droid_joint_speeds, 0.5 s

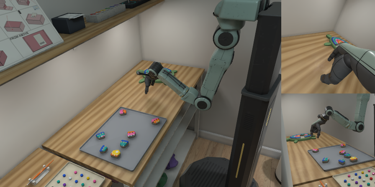R joints -16 7 121 -32 -99 63, 580 46 86, 22 12 -97, 58 -82 3, 40, tips 19 15 149, 19 97 150, 8 53 89, -13 49 80. Torso joints 626. Base. Camera -294 1056 893, 57 -62 -53, -77 -63 -9

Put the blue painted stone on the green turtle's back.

[-0.37, -0.02, 0.04, 0.40, 0.18, -0.73, 0.65, 0.000, 0.000, 0.000, 0.000, 0.000, 0.000, 0.000, 0.000, 0.000, 0.000, 0.000, 0.000, 0.000, 0.000, 0.000, 0.000]
